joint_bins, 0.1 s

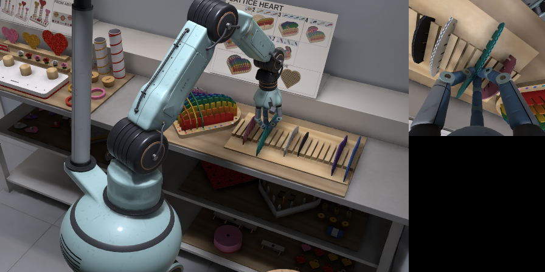R joints -8 31 96 -7 43 -103, 502 56 861, 2 -6 -100, -43 90 -6, 3, tips 0 -11 147, 6 5 147, -7 5 146. Torso joints 231. Base. Camera -546 -914 1906, 49 62 -61, 78 -62 0

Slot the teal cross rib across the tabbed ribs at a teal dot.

128 127 128 128 129 128 0 128 129 127 127 127 127 129 127 127 128 128 128 128
